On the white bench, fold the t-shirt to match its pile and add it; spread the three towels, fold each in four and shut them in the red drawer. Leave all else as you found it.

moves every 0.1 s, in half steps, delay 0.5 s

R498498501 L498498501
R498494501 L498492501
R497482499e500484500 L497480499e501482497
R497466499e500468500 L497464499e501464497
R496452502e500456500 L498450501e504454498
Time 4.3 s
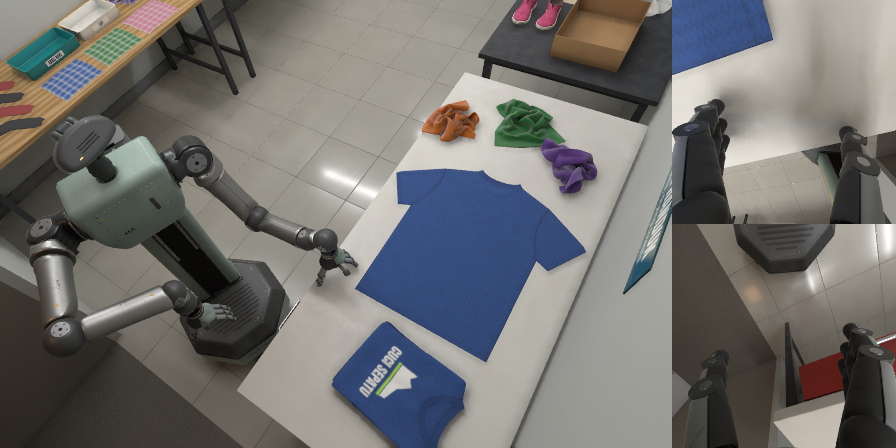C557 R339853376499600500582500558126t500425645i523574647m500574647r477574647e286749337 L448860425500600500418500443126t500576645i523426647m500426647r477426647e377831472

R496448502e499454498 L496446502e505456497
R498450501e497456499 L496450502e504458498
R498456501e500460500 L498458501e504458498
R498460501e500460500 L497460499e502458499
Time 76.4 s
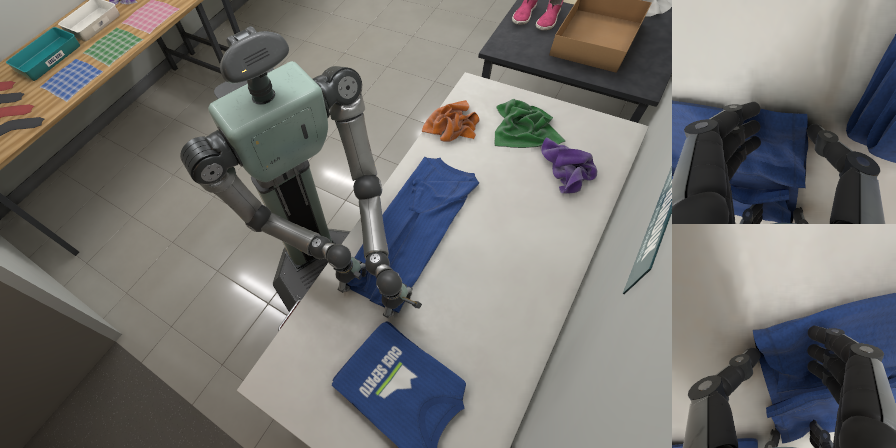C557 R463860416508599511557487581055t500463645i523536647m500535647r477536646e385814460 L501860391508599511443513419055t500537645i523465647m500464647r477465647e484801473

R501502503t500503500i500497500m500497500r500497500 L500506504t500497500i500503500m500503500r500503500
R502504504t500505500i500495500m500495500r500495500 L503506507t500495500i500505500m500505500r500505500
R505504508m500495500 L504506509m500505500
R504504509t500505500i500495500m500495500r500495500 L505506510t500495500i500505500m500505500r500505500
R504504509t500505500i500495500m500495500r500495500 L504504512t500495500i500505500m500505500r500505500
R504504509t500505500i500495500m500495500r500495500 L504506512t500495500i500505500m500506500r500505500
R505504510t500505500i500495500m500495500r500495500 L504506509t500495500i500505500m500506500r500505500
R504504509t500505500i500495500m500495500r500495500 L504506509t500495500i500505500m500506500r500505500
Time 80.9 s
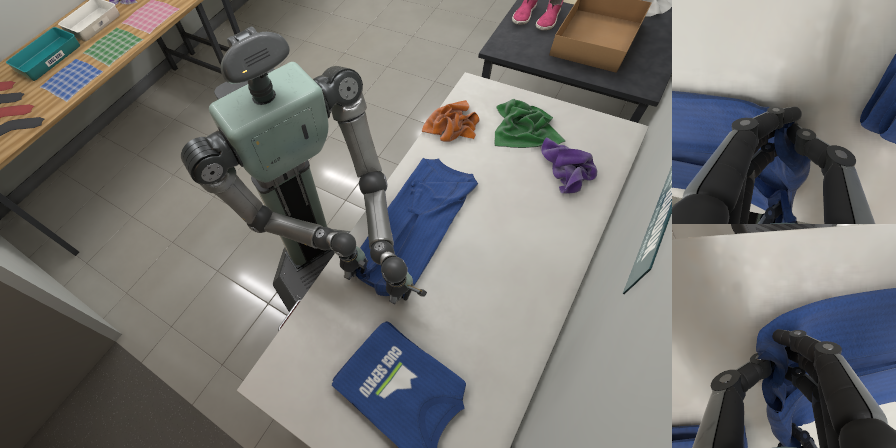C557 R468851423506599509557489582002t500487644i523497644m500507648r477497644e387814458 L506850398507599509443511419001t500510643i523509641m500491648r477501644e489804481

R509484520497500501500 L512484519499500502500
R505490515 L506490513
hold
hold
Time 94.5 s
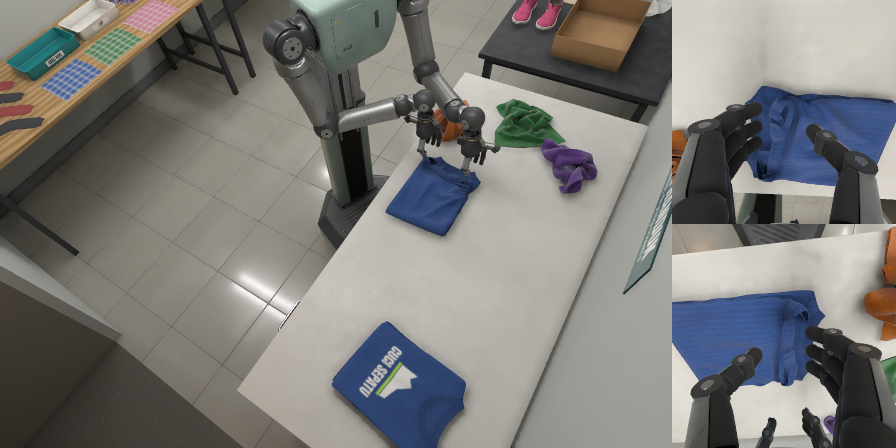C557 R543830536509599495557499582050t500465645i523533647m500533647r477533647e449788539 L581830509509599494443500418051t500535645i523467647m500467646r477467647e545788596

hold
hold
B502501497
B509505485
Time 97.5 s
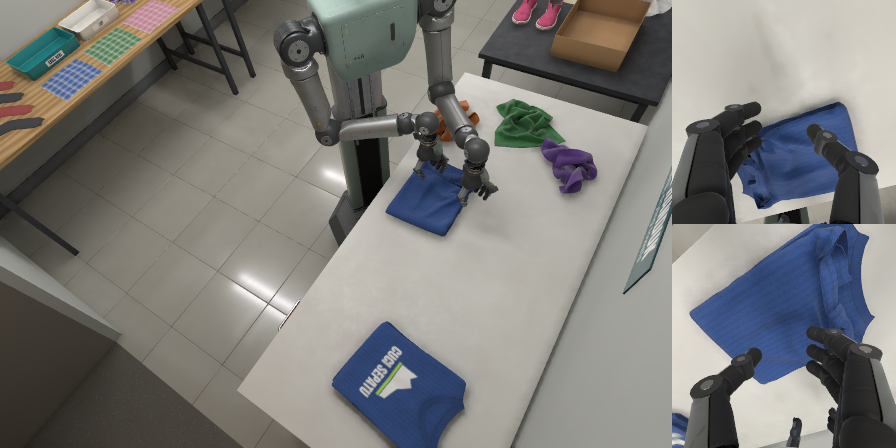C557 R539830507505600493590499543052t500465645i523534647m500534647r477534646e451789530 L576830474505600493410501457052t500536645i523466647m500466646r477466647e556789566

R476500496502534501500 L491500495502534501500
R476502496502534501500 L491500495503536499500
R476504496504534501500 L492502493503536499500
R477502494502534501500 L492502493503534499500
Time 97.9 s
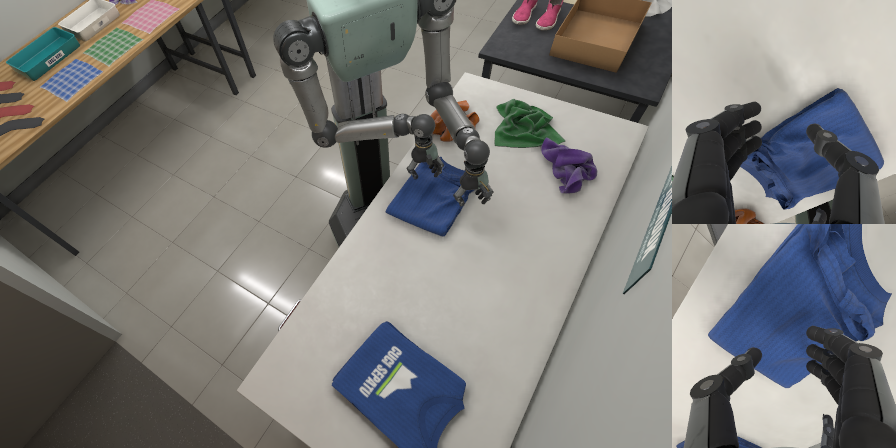C557 R535831506504600494598497522052t500465645i523534647m500534647r477534646e447789529 L575831473504600493402502478052t500536645i523465647m500466646r477466647e554788564

R479502494503536499500 L491502495503534499500
R479504494503536499500 L491502497502536501500
R479504494504536501500 L491502495504536501500
R479502494504534501500 L491504495504534499500
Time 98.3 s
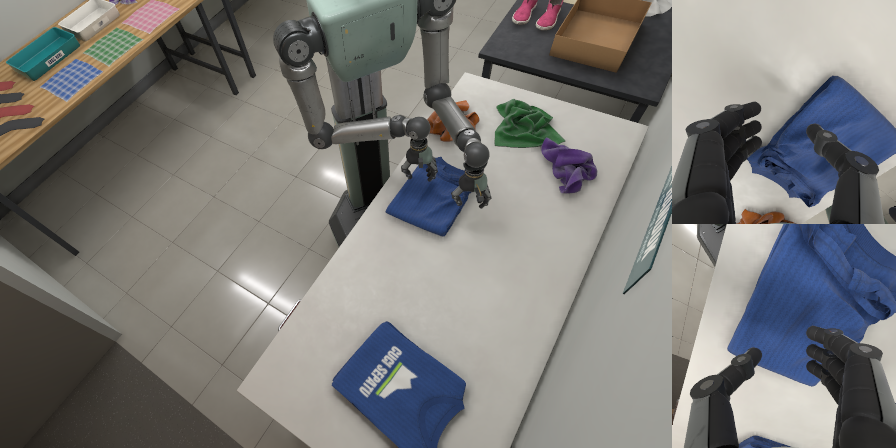C557 R529832505502600495600498493052t500465645i523534647m500534647r477534646e444789528 L573832471502600495400502508052t500536645i523465647m500466646r477466647e552788561

R479504494502536501500e491498490 L489504494503536499500
R481504495502536501500e491498490 L489504494502536501500
R481504493502536501500e492500493 L489502494502536501500
R481504493503536499500e492500497 L489502494503536499500
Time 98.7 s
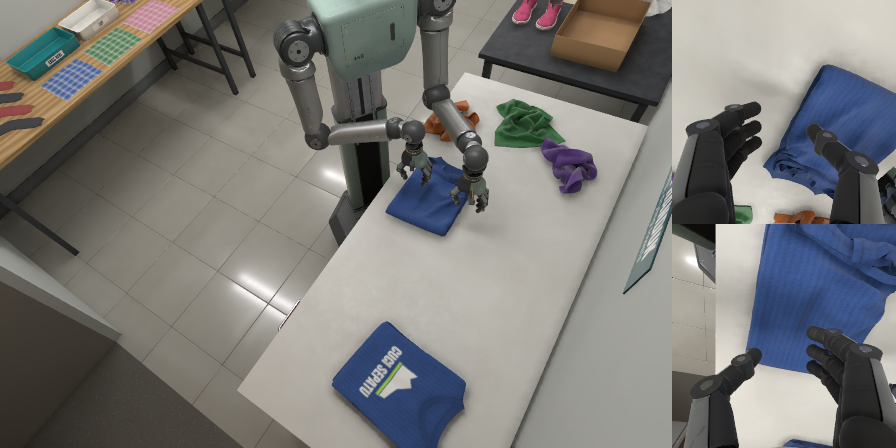C557 R525832504501600497595498469052t500465645i523534647m500534647r477534646e441789527 L571832470501600497405502531052t500536645i523465647m500466646r477466647e551787559

R481504493503536499500 L489502494503534499500
R483504494502536501500 L489502494502536501500
R483504494504534501500 L489504496504536501500
R483504494504534501500 L489504494503534499500
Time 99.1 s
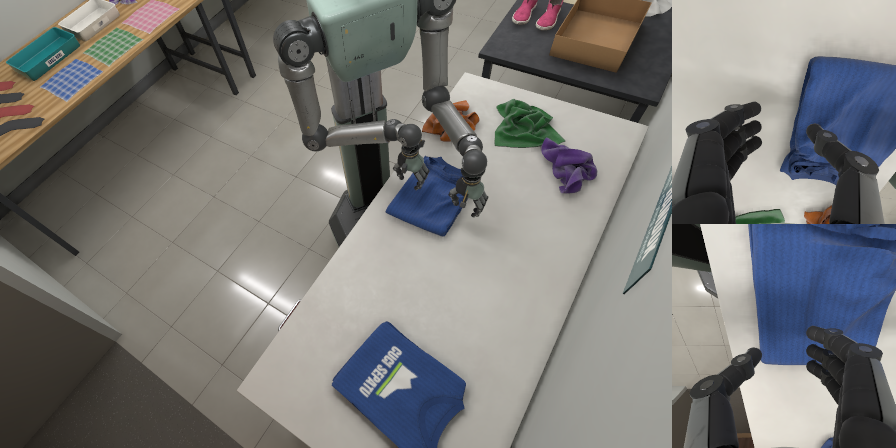C557 R521834502500600499583499445052t500465645i523534647m500534647r477534646e439789526 L569834468500600498417501556052t500536645i523465647m500466646r477466647e550786556

R483506494502534501500 L489504494503532499500
R485504495502534501500 L489506496502532501500
R485504495502534501500 L484506496502534501500
R483506494502534501500 L484504496502534501500
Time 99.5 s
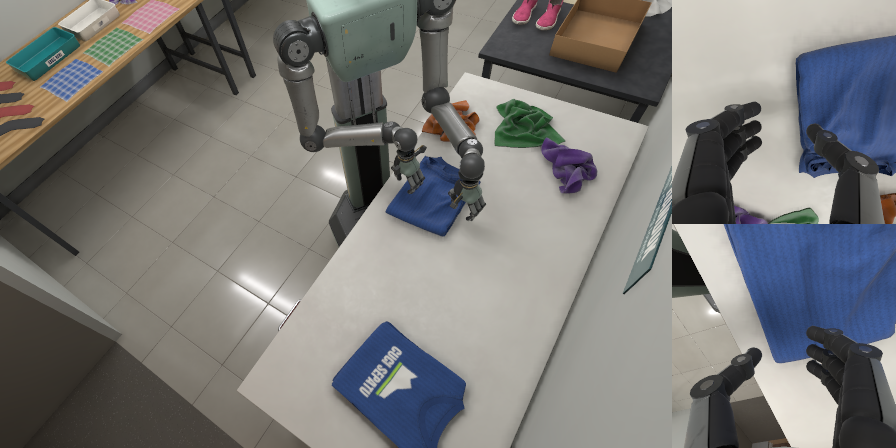C557 R517835500500600501563501422052t500465645i523534647m500534647r477534646e437789525 L567835466500600501437499578052t500536645i523465647m500466646r477466647e549785553

R484508492503534499500 L484504496504534501500
R486506493503534499500 L484506496504534499500
R485506495504534501500 L484506496503534499500
R485506495504532501500 L484506496502534501500
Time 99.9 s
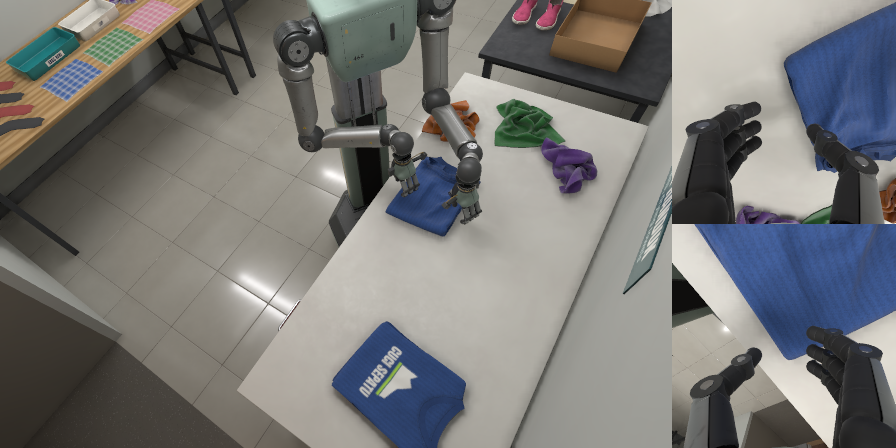C557 R514836498500600503541503409052t500465645i523534647m500534647r477534646e436789525 L564836465501600503459498591052t500536645i523465647m500466646r477466647e550784551

R487508495502532501500 L482506496502532501500
R487506495502532501500 L482506496502532501500
R487506495502534501500 L482506498502532501500
R488506493502532501500e501500498 L482506498502532501500
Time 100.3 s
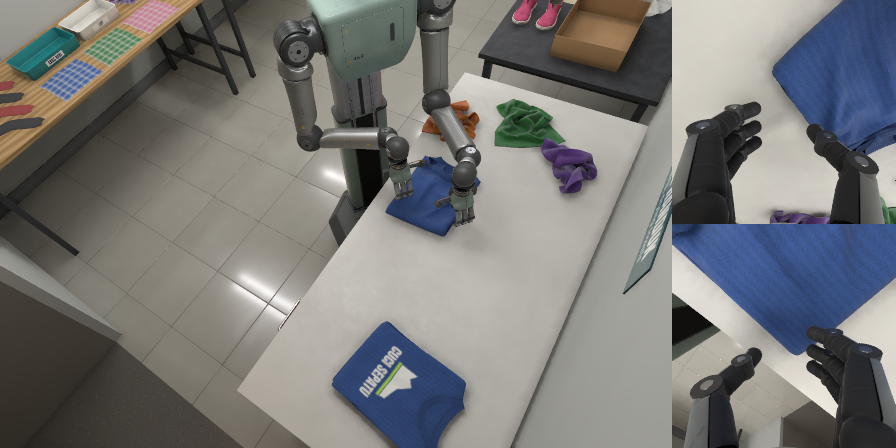C557 R511838497501600505516505401052t500465645i523534647m500534647r477534646e434789527 L561838464502600505484495599052t500536645i523465647m500466646r477466647e550783548

R489508494502532501500e503500499 L482506498502532501500
R489508494502532501500e504500501 L482506498504532501500
R489508494502532501500 L482506498504532501500
R489506494503530499500 L482508498503530499500
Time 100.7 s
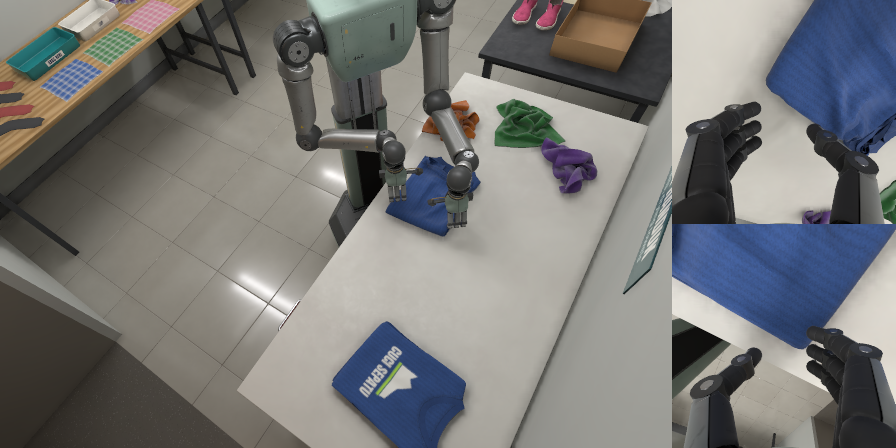C557 R508840495502600507491507401052t500465645i523534647m500534647r477534646e433789528 L557840462503600506508494599052t500536645i523465647m500466646r477466647e550782546

R489506496503530499500e505504521 L482508498503530499500
R489508494502530501500e504504518 L482506498502530501500
R491508495502530501500e507504511 L479506499502530501500e503490480
R493506495502528501500e506502513 L481506500502528501500
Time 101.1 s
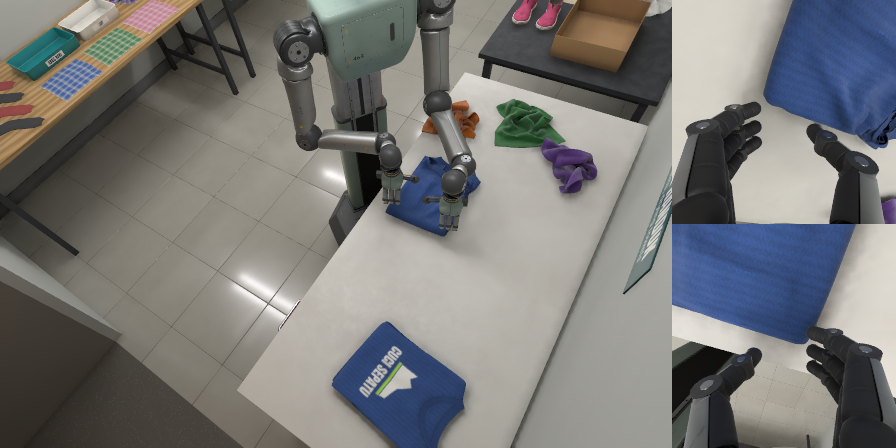C557 R506841493504600507471508405052t500465645i523534647m500534647r477534646e433789528 L554841461503600508529492595052t500536645i523465647m500466646r477466647e550781543

R497502497502518501500e507502511 L490502498502518501500
hold
R499500504
hold
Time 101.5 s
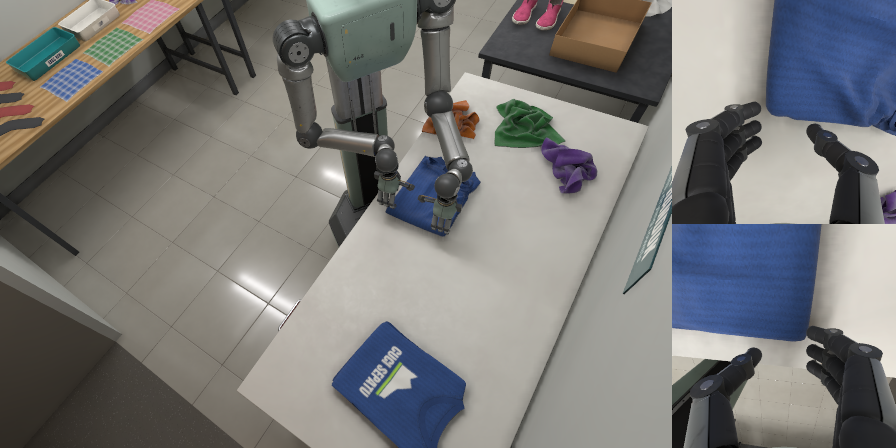C557 R504843492506599508450510414052t500465645i523534647m500534647r477534646e434790531 L550843461506599508550490586052t500536645i523465647m500466646r477466647e550779540

hold
hold
hold
L501498503
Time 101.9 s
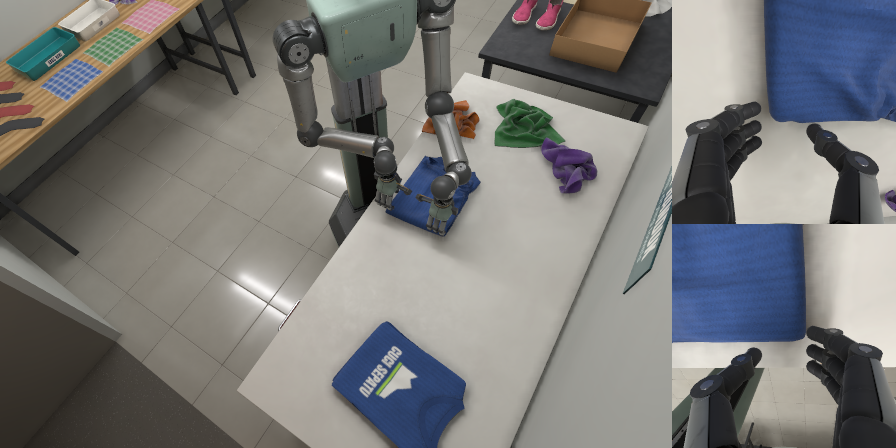C557 R504844491506599509443511418052t500465645i523534647m500534647r477534646e434790533 L548844460506599509557489582052t500536645i523465647m500466646r477466647e551779539

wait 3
R500504500 L499506504
R501512498 L501514504
R501518498503500499500 L501518503501498498500
R501522496503500497500 L501520503503498499500
R501524496 L501524504503498499500
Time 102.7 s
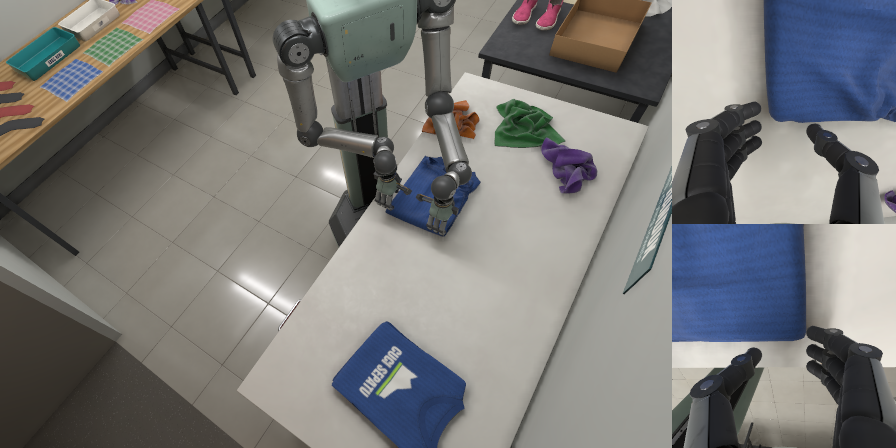C557 R504844492506599509443511418052t500465645i523534647m500534647r477534646e434790533 L548844460506599509557489582052t500536645i523465647m500466646r477466647e551779539

R501526498503500499500 L501526504503498497500
R499526496503500499500 L501526504
R499528496503500499500 L501526504503498499500
R501526496503500499500 L501526504503498499500
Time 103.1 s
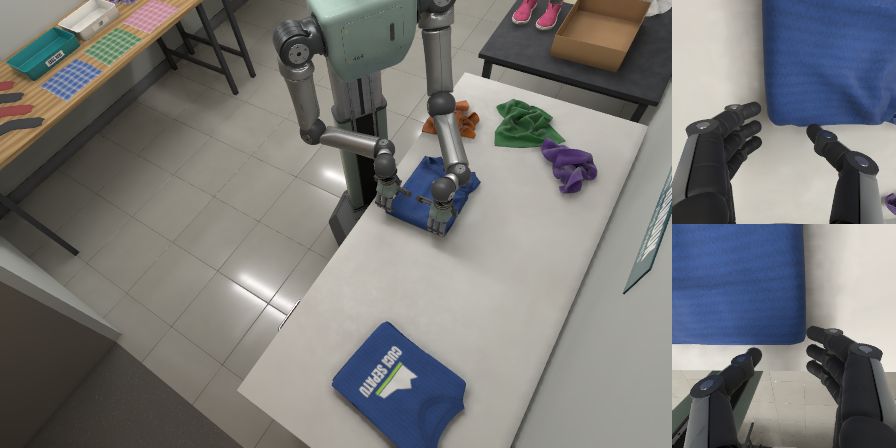C557 R504848490507599510443513419052t500465645i523534647m500534647r477534646e439791537 L549848461507599510556488582052t500536645i523465647m500466646r477466647e553778538

R501522496501500496500 L501522504503498499500
R501520498 L501518504
R498516499501500498500 L499514502501500498500
R498506499 L499508502
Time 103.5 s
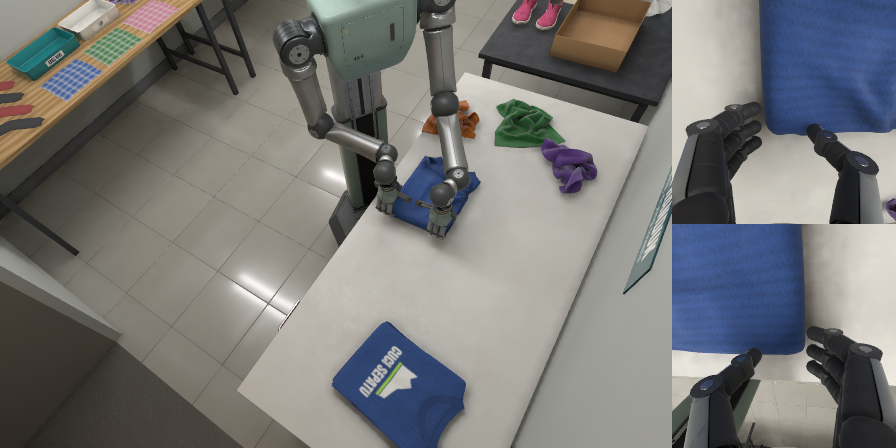C557 R504854489508599513444515419052t500465645i523534647m500534647r477534646e446790543 L549854461508599513554485583052t500536645i523465647m500466646r477466647e555777536

hold
R499500502
hold
hold
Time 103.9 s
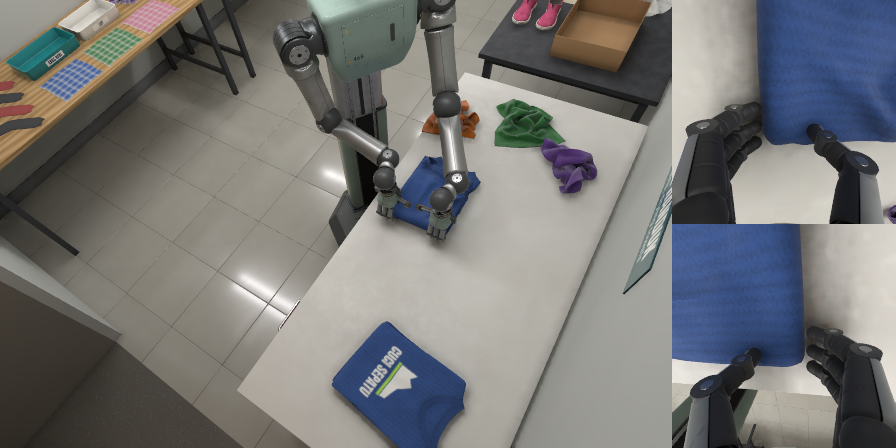C557 R504858488510598514444517419052t500465645i523534647m500534647r477534646e452789548 L549859461509599514554483583052t500536645i523465647m500466646r477466647e556775535

hold
R499500502 L499500502
R499502502 L499502504
R499504502
R501504503 L499500502
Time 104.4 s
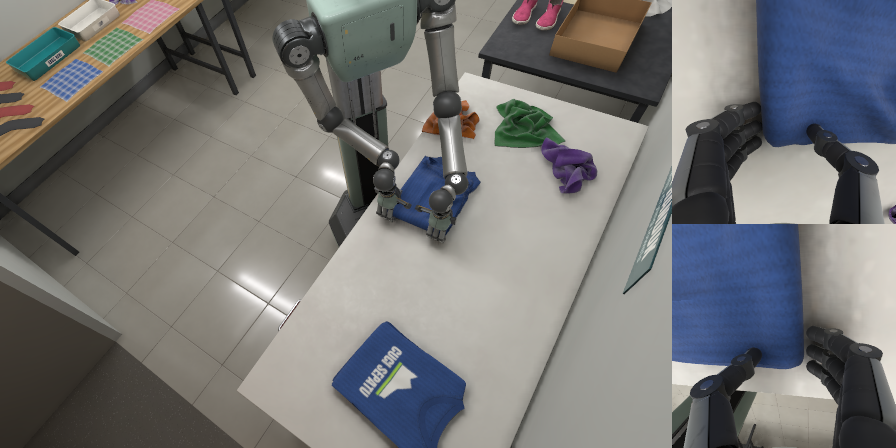C557 R504859488510599514444517419052t500465645i523534647m500534647r477534646e453789548 L549859461509599514554483583052t500536645i523465647m500466646r477466647e557775534

R501504503 L499502502
R499504502
R499502502 L501500503
R502502505 L501502503
R502502505m500502500
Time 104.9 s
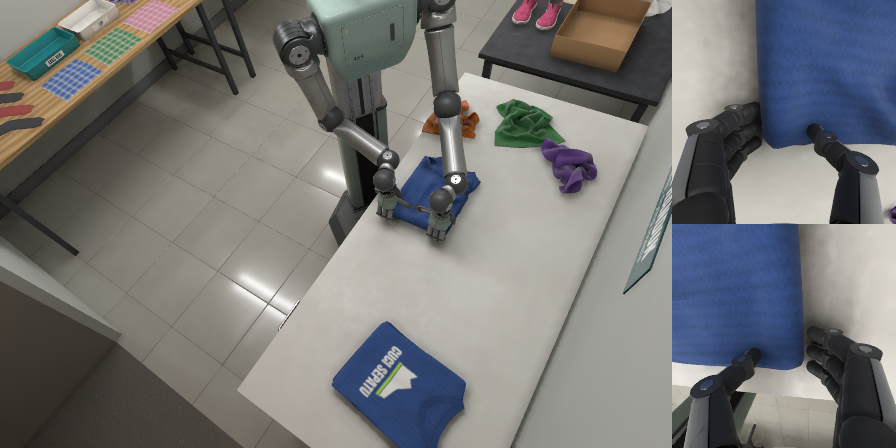C557 R504860488510598514444517419052t500465645i523534647m500534647r477534646e454789549 L549859462509599514554483583052t500536645i523465647m500466646r477466647e557775534

hold
R499498502500500500500t500499500i500502501r500502501 L499498502
Rm500503501
R498500499i500501500m500501500
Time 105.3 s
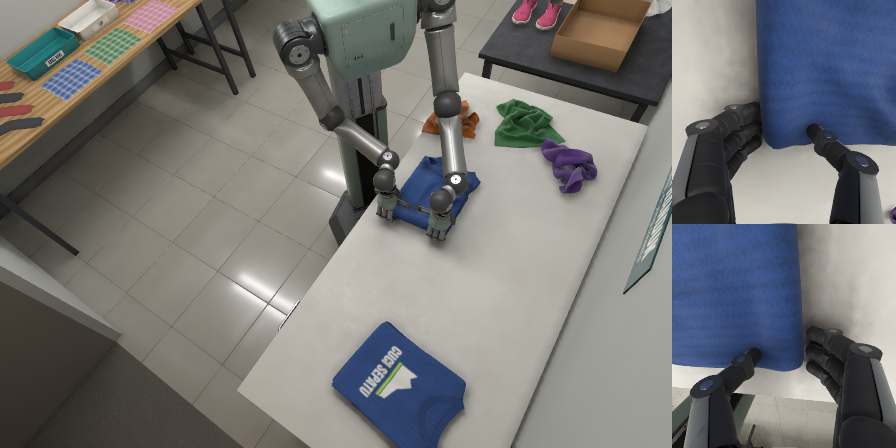C557 R504860488510599513444516419051t500464645i523533646m500533646r477533646e454789549 L549860462509599514554483583052t500536645i523466647m500466646r477466647e557775534

Rr500502500
hold
Li500500499
hold
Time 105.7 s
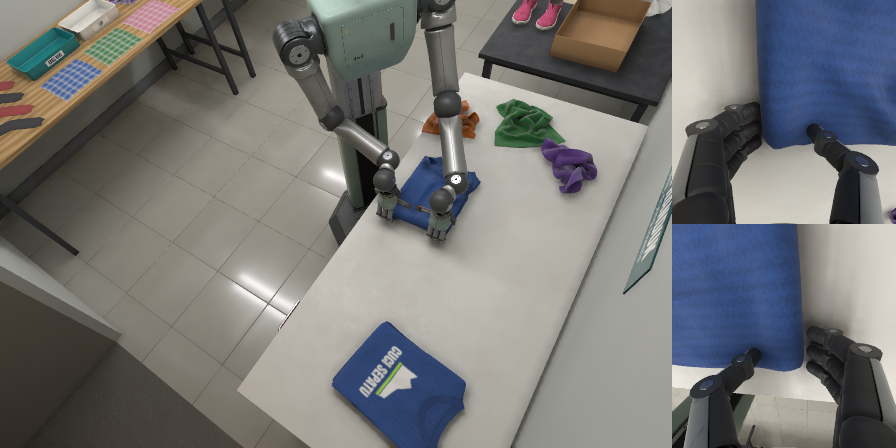C557 R504860488510599513444516419053t500464645i523534647m500535647r477534647e454789549 L549859462509599514554483583052t500536645i523466647m500466646r477466647e557775534

hold
R499500502497500501500t500500499
R501500504495500502500 Li500500501
R501502504494500504500
R501502504494500504500
R501502504494500504500
R501500504494500504500
R501500503t500500501 Lt500501500
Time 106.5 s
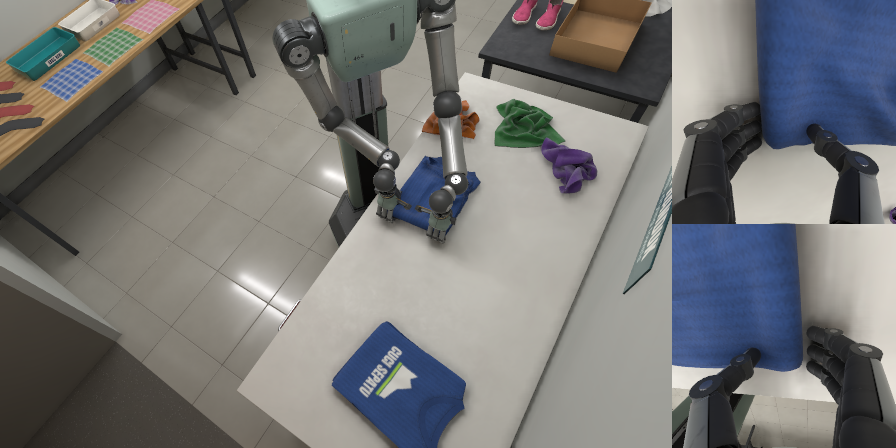C557 R504860488509599512444515419053t500464645i523534647m500535646r477534646e453789549 L549860462509599514554483583052t500536645i523466646m500466646r477466647e557775534

Rr500499500
hold
R499500502
Rt500499501 Li500500499
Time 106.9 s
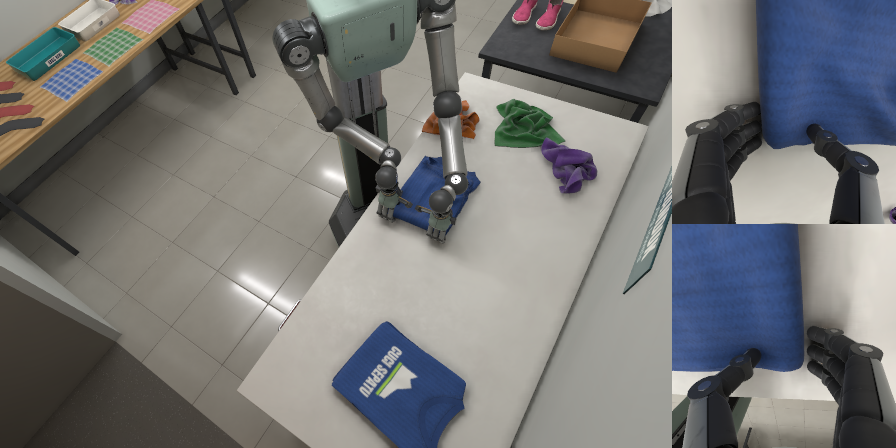C557 R504861489505600507443509418053t500464644i523534647m500535646r477536647e451789548 L549859462509599514554483583052t500536645i523466647m500466646r477466647e557775534

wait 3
Li500500501
hold
Rt500498500
hold
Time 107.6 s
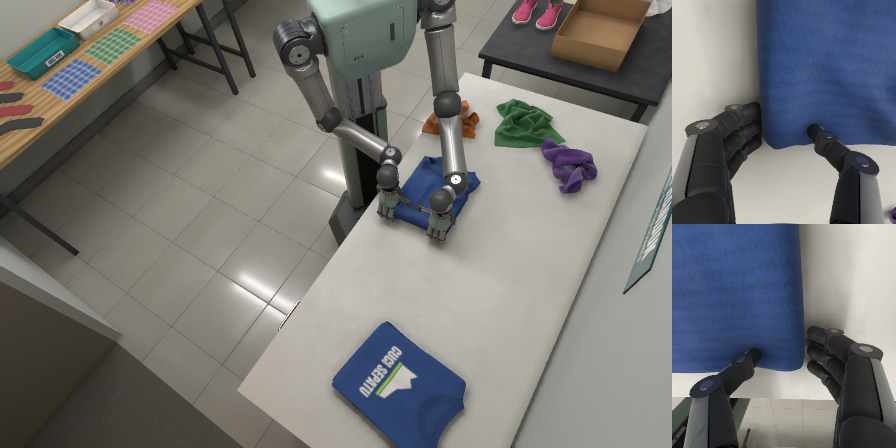C557 R504861489505600507443509418053t500464645i523534647m500535646r477535647e452789548 L549860462509599514554483583052t500536645i523466646m500466646r477466647e557775534

hold
Lt500499500
hold
hold
hold
Li500500499
hold
hold
Li500499500
Lt500501500
hold
hold
hold
hold
Rt500499500
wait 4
Lt500499500
Rt500501500i500498500m500499500r500498500 Lt500498500i500501500m500502500r500502500
R501500504497500501500t500505500i500495500m500495500r500495500 L501500503t500495500i500505500m500505500r500505500
L502500505t500495500
R501500504495498502500t500505500i500495500m500495500r500495500 L504500508t500495500m500505500r500505500
R501502504t500505500i500495500m500495500r500495500 L504500508499500502500t500495500i500505500m500505500r500505500
R501502504497500503500t500505500i500495500m500495500r500495500 L504502508t500495500m500505500r500505500
R501504504497500503500t500505500i500495500m500495500r500495500 L504502508t500495500i500504500m500505500r500505500
R501504504497498503500t500505500i500495500m500495500r500495500 L502502507t500495500i500504500m500505500r500505500
R501504504497498503500t500505500i500495500m500495500r500495500 L504502508t500495500i500504500m500505500r500505500
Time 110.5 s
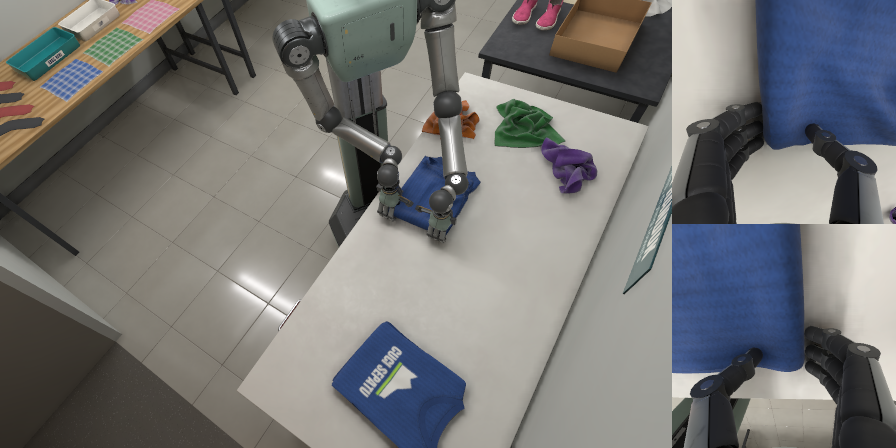C557 R505860489504600505444507418046t500467645i523530647m500530646r477531647e451790548 L550860462509599514554483583045t500532645i523469646m500470647r477471647e557776535

R499504504495500502500t500505500i500495500m500495500r500495500 L504502508t500495500i500504500m500505500r500505500
R499504504495500502500i500495500m500495500r500495500 L504504508t500495500i500504500m500505500r500505500
R499504504t500505500i500495500m500495500r500495500 L504504508t500495500i500504500m500505500r500505500
R499504502497498503500i500495500m500495500r500495500 L504504508t500495500i500504500m500505500r500505500
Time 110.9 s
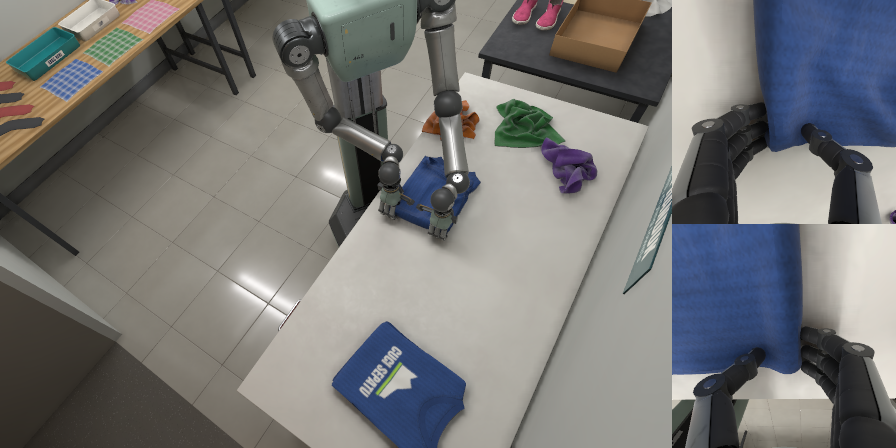C557 R505860490503600504444505417037t500470645i523525647m500525646r477525647e450790548 L550860463509599514554484583035t500528645i523474646m500475647r477476647e558776536

R499504502496498505500t500504500i500495500m500495500r500495500 L505504510498500499500t500495500i500504500m500505500r500506500
R499504504494498504500t500499500i500494500m500495500r500495500 L505504510t500495500i500505500m500506500r500506500
R499504504t500499500i500494500m500495500r500494500 L505504508499500502500t500495500i500505500m500506500r500506500
R499506504497500503500i500494500m500495500r500494500 L504504508t500495500i500505500m500506500r500506500
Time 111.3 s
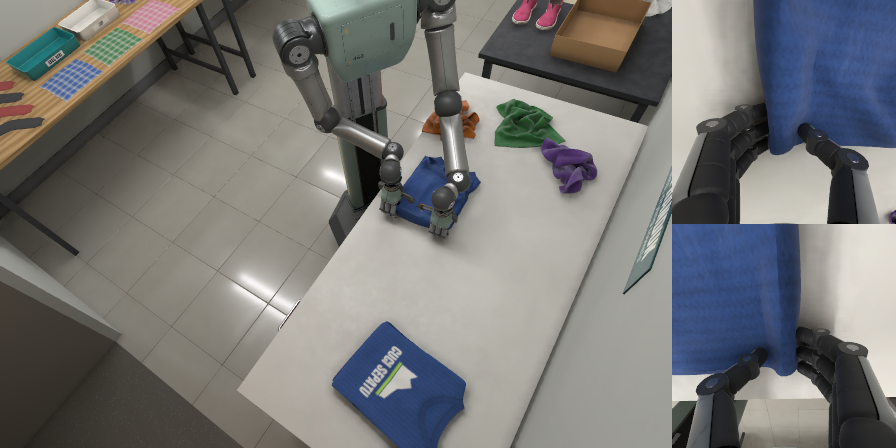C557 R506860491502600502445503417029t500473645i523520647m500520646r477520647e450790547 L551860464509599514554484583027t500524645i523478646m500480647r477482647e558777537

R499504504i500494500m500495500r500494500 L502504507t500500499i500506500m500507499r500506499
Ri500493500m500495500r500494500 Lt500501500i500506500m500508499r500507499
Ri500493499m500494500r500494500 L501504504i500506499m500508499r500507499
Rt500499501i500493499m500494500r500494500 L501502504i500507499m500508499
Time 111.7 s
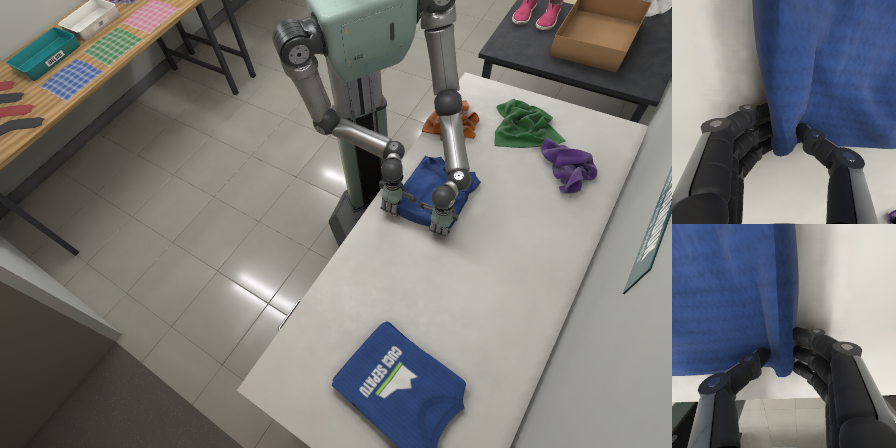C557 R506860491501600500446500416024t500474645i523516647m500515647r477515647e449790546 L552860465509599513554484583020t500520645i523480647m500482647r477487647e558778539

Ri500493499m500494500r500493500 Li500507499m500508499r500506500
R499504504i500493499m500494499r500493499 Lm500508499r500505500
Ri500494499m500493499 Lt500499500i500506500m500509499
R499504504t500505499i500496498m500496498r500496498 L501504504i500506499m500504498
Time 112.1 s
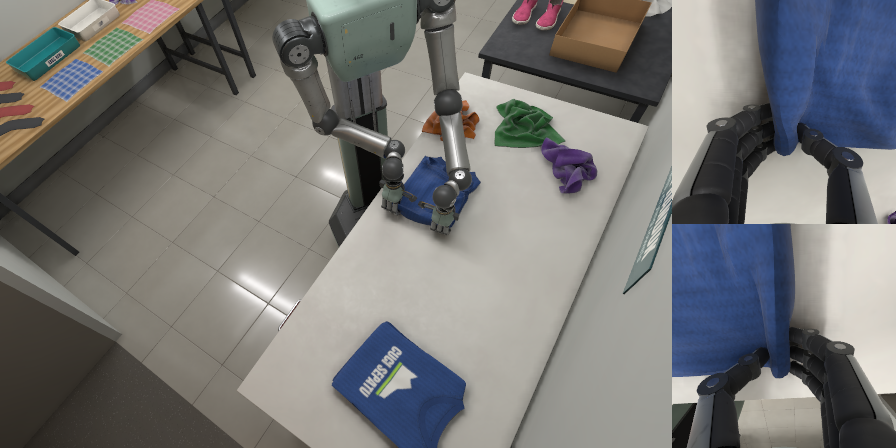C557 R506860491500600499446499416018t500474644i523509648m500510647r477508647e448790545 L552860466508599513554485583016t500521645i523485647m500487648r477493647e558778539

Rt500515496i500492496m500492496r500492496 Li500506499
Rt500524491i500488493m500488493r500487493 Li500507499r500502499
Rt500525490i500488493m500487493r500487493
Rt500523491i500489494m500488494 Li500507499
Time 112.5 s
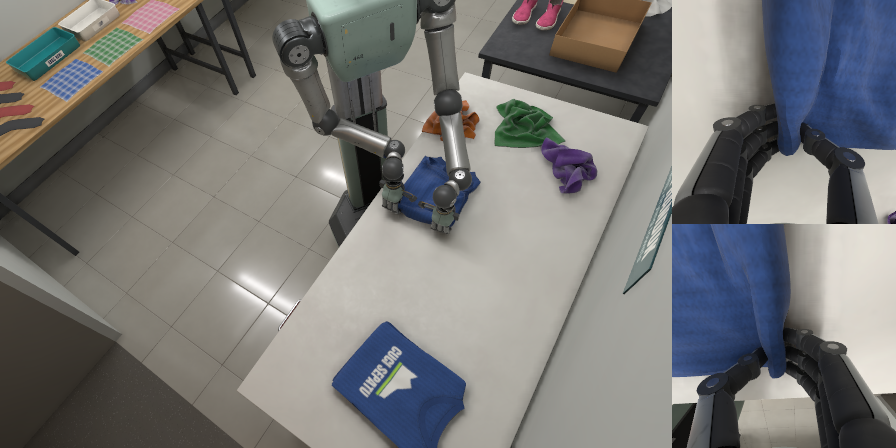C557 R506860491500600499446499416015t500473645i523504647m500505647r477503648e448790545 L552860466508599513554485583014t500522645i523490647m500490648r477497648e558778540

L501504504t500493498i500504498m500505498r500504498
Lt500484494i500508496m500510496r500509496
Lt500476489i500513493m500514493r500513493
Lt500475489m500515493r500512494
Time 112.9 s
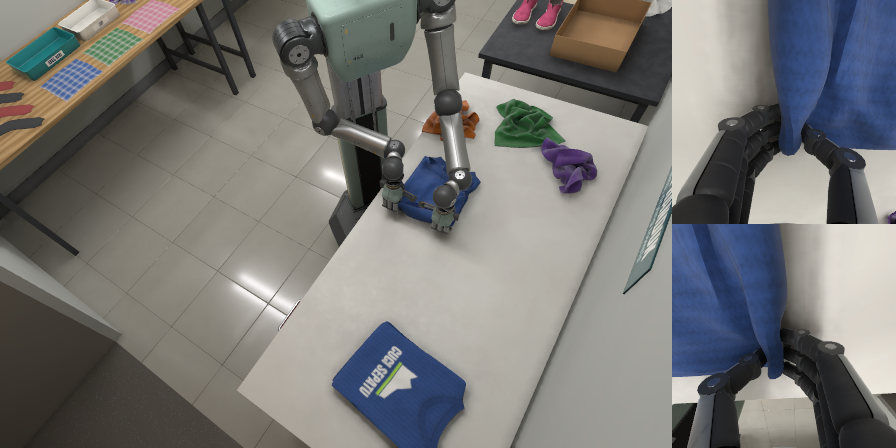C557 R506860491500600499446499416010t500476644i523501645m500503646r477500646e448790545 L552860466508599513554485583014t500523645i523494648m500491648r477498647e558778540

hold
Lr500506497
hold
Lr500502499
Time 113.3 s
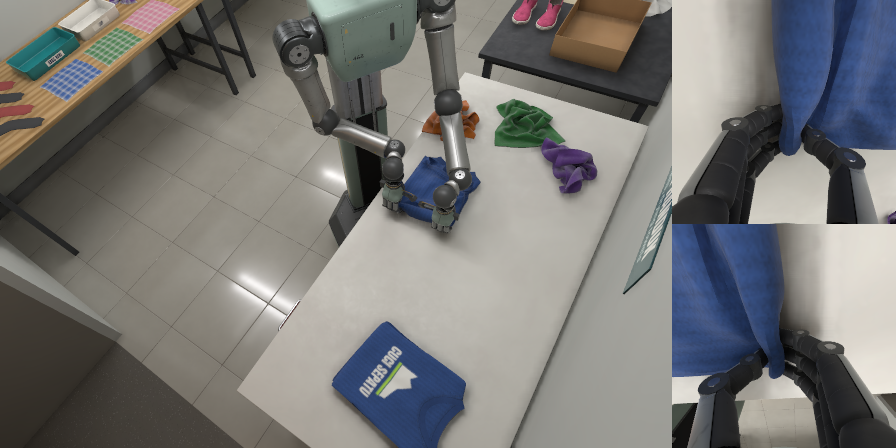C557 R507860492500600499446499416010t500476644i523501645m500503646r477500646e448790545 L552860466508599513554485583011t500520644i523495647m500492647r477504645e558778540

hold
hold
hold
hold
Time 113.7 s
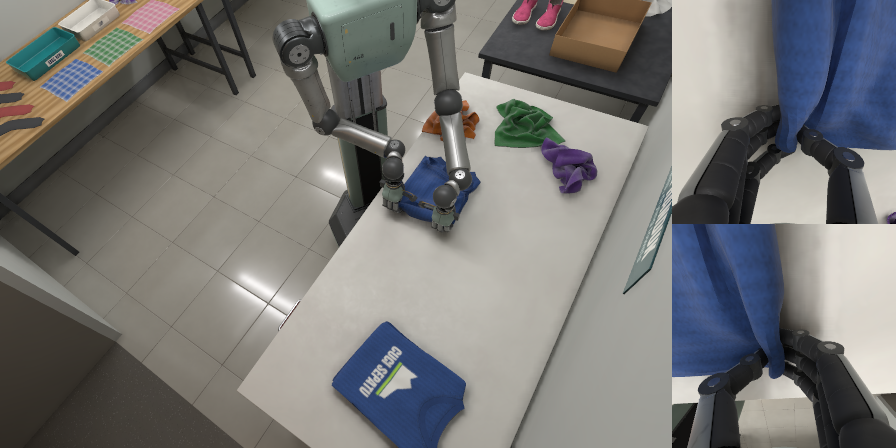C557 R507860492500600499446499416010t500476644i523501645m500503646r477500646e448790545 L552860466508599513553485583010t500518644i523496647m500491647r477511641e558778540

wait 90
R497492501498498499500 L501492504496498501500
R499480502496494499500 L502480505493496502500
R501472503496492499500e463502472 L504472508491496501500i500512494
R501470504496494499500 L502468507489494500500
R499468504499494497500 L504464508489494500500
R501466503499492497500e470500470 L504464508489494500500
R502464501497490497500 L505464508487492500500
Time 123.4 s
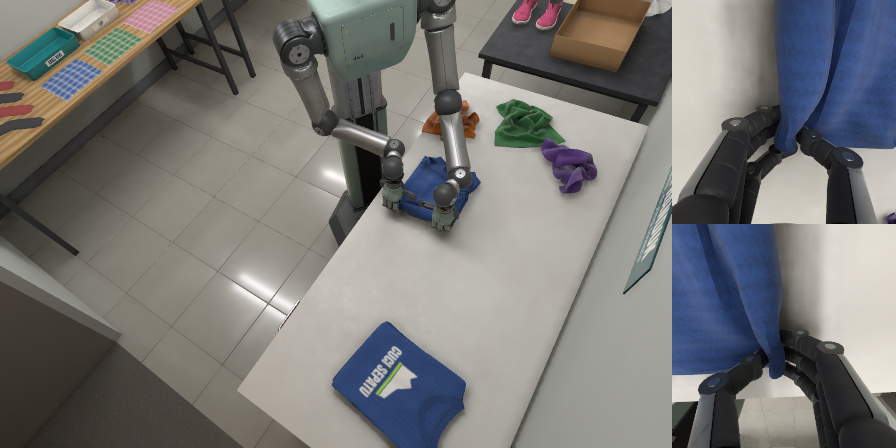C557 R507857492501600498448498415009t500477644i523500645m500503646r477500646e446790544 L553858466507599510552488585009t500517643i523496646m500490648r477511641e558780542

R502464501497490497500 L505464510487492500500
R502462501497488497500 L506464513489490500500
R503464499496486499500 L508466513490486498500
R501464496494486498500 L510466514490484498500
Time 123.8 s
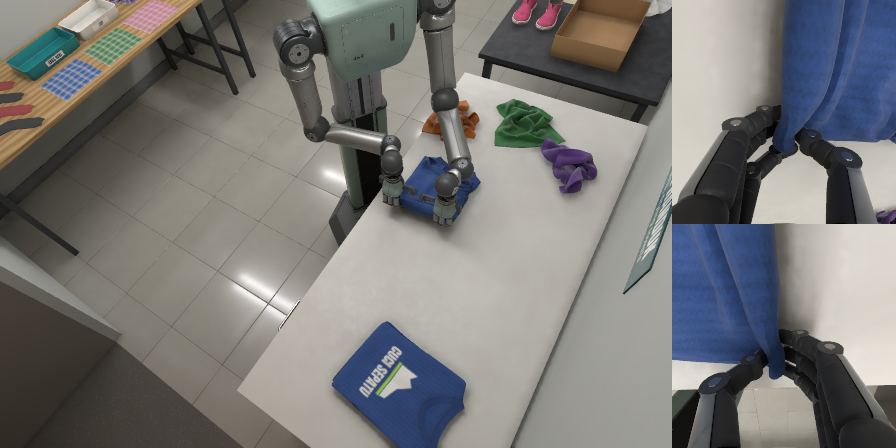C557 R507851492502600496452497412009t500477644i523500645m500503646r477500646e438790537 L554851468507600502548496588009t500516643i523497646m500490648r477511641e556784550

R503464492494484498500 L511466517492486499500
R501466492494482498500 L510466520492484499500m500518492
R502466490494482498500 L512466521491484497500
R502464488492482497500 L513466522491482497500
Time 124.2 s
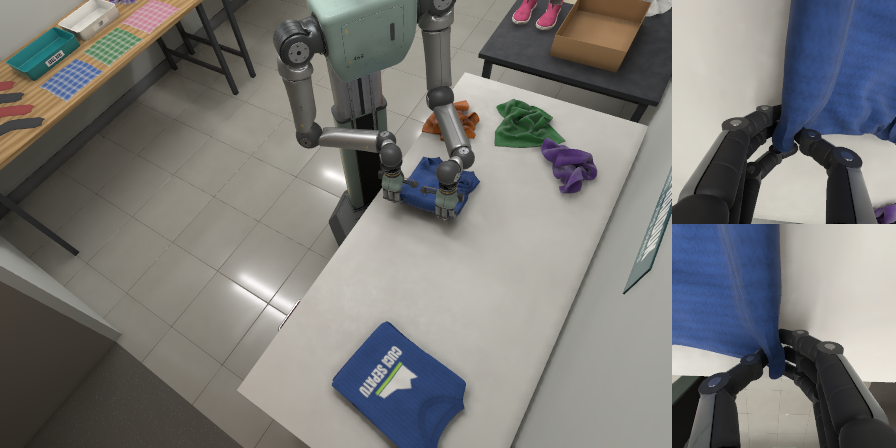C557 R508843491504600493461495408009t500477644i523500645m500503646r477500646e432789529 L556843470508600494540503592009t500516643i523497646m500489648r477511641e553787557

R504464484492482497500 L513468522490482498500
R502462482494480498500 L514466520488482498500
R504462482494480498500 L512464519488482498500
R504460482492480497500 L509462516490480498500
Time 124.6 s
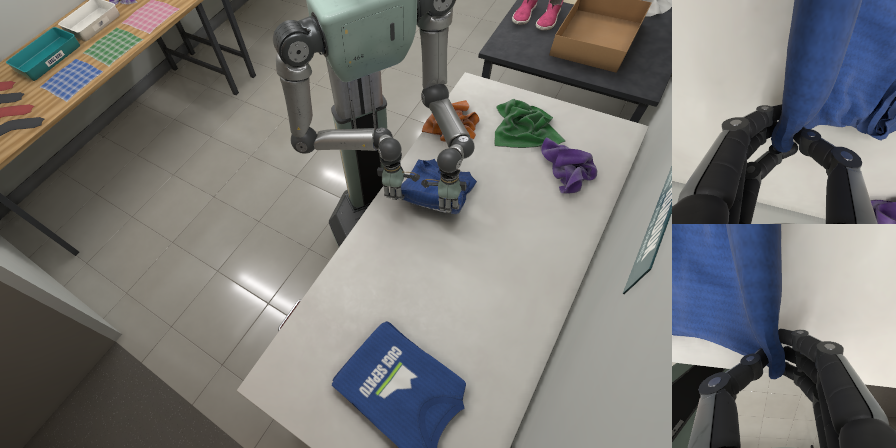C557 R508837489506599490471492405009t500477644i523500645m500503646r477500646e428788523 L558837473509599488530508595008t500515643i523497646m500489648r477511641e550789564

R502458482491482497500 L506462513490480498500
R504456482488482498500 L504460508486482497500
R507454479487482500500 L504458506484484496500
R508454477485484501500 L504458506484484498500
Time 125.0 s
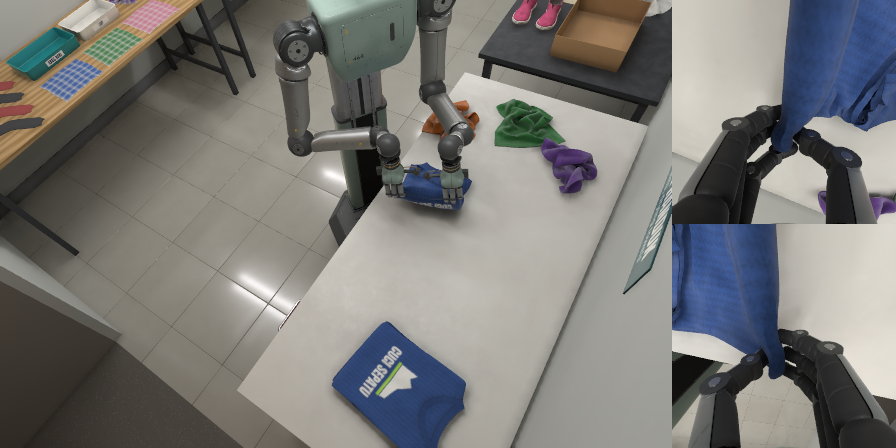C557 R509829485510599486485488402009t500477644i523500645m500503646r477500646e427786519 L561829477513597481517516597008t500515643i523497646m500489648r477511641e549790571

R511452474485484501500 L504458506484486498500e512500515
R511452474485484501500 L504458506484484498500
R510452474485484499500i500491496m500487494e503482463 L505458504484484498500
R508450471485484499500e502482465 L503456503483484500500
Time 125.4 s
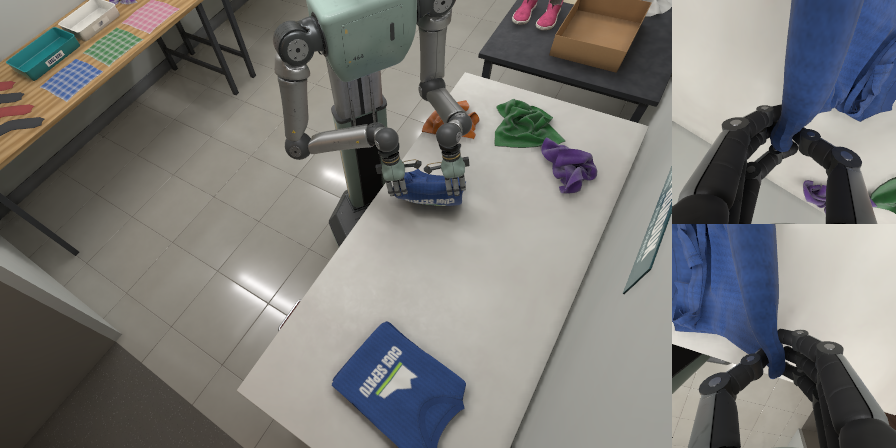C557 R511818480514597479500479402009t500477644i523500645m500504646r477499646e425784513 L562820479518595473503527596008t500515643i523497646m500489648r477511641e550790576

R508450471485484499500t500521492e504486472 L503456503483486500500
R508454473485484501500e502488477 L506458502484486498500i500512494
R505454474485486501500 L506456502484484498500
R502454477485488499500 L504456501484486498500
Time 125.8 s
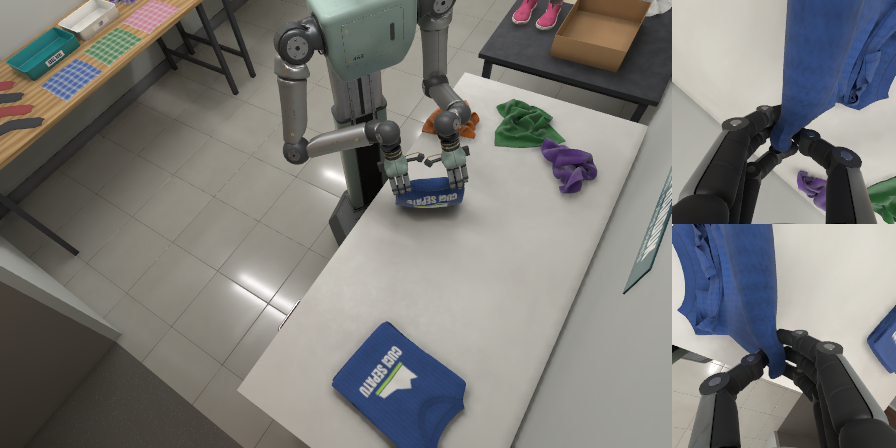C557 R513808473517594470511468406009t500477644i523499645m500504646r477499646e425780504 L564810479523590463492539592008t500515642i523497646m500489648r477511641e554790579

R499454478485490499500 L502458501484486498500
R499456478484492496500 L503458499484490498500
R497458478484496496500i500491495 L501458496484494496500
R497460480484498496500 L498458495484496496500
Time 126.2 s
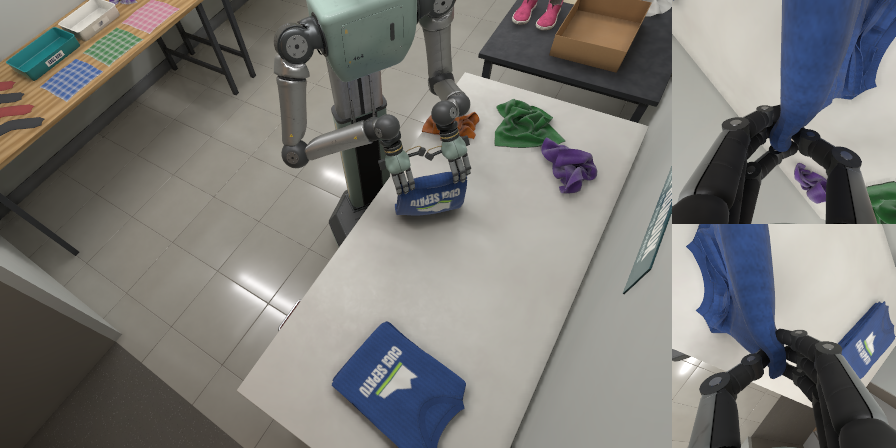C557 R515799467519591463520459411009t500478644i523499645m500504647r477499646e425777498 L565802479527586456484549586008t500514642i523497646m500489648r477511641e560790581

R496460482486496497500 L497458490484498496500t500483492
R494460481486496497500 L496460488484498496500
R494462481486498497500 L493460485484498496500e527490473
R494466481486498497500 L491462484485498499500
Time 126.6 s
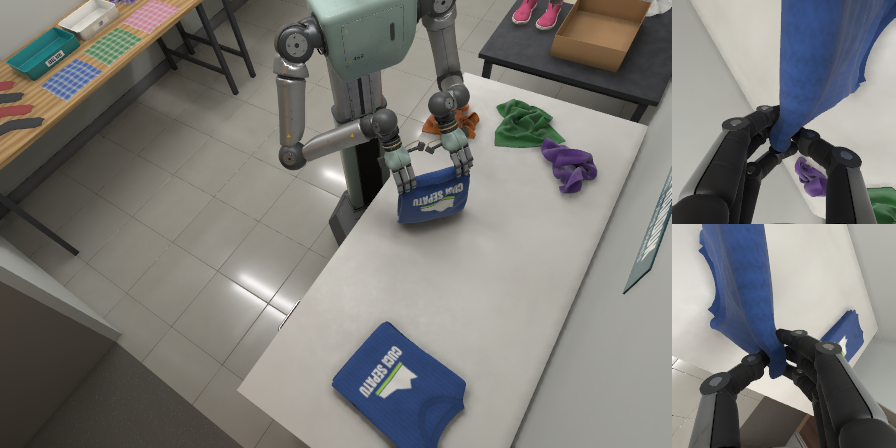C557 R515790462524585454524449418009t500478643i523499645m500504647r477499646e423773493 L565793478532579448479560577008t500514642i523497646m500489648r477511641e568788580

R493468483486498497500m500486493 L491464484486498497500
R493468485488498498500 L491464484486498497500
R494468487489498496500 L493466485488498498500
R494472487491498497500 L493468485488498498500
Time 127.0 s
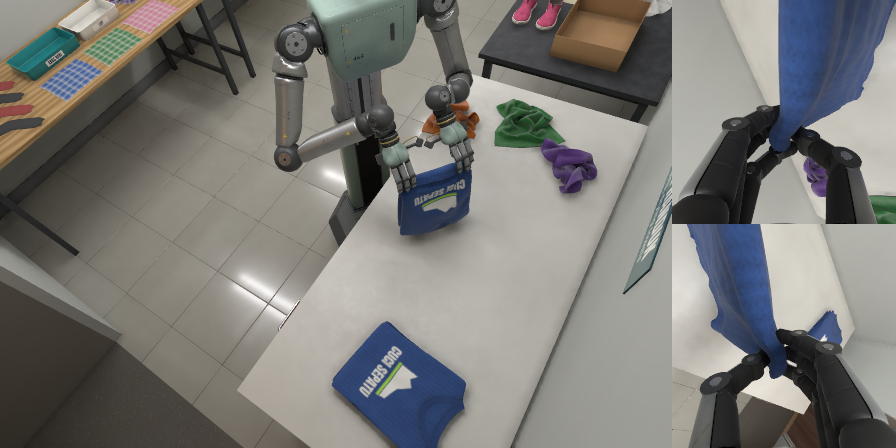C557 R514782457526580446525440424009t500478643i523499645m500505647r477499646e420769488 L564784475535572440479569569008t500514642i523497646m500489649r477511641e575786576

R493472489490498498500r500489494 L490470486488498498500
R493474489490498498500 L492472487490500498500
R495478492492498499500 L494474487492500499500
R497488497 L496484494
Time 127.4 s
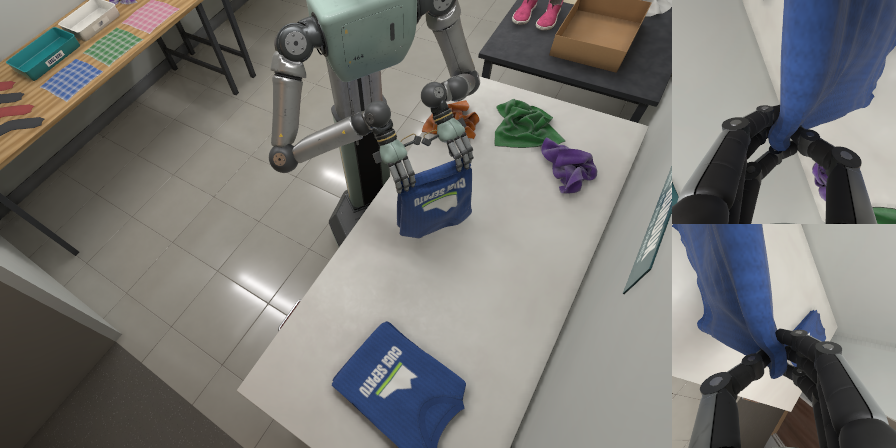C557 R513774452529573439524432431009t500478643i523499645m500505647r477499646e417766486 L562776470537564433479576561008t500514642i523497646m500488649r477511641e580784570

R497494501498500499500e499496496
R499498504498500499500
L499498504498500499500
hold
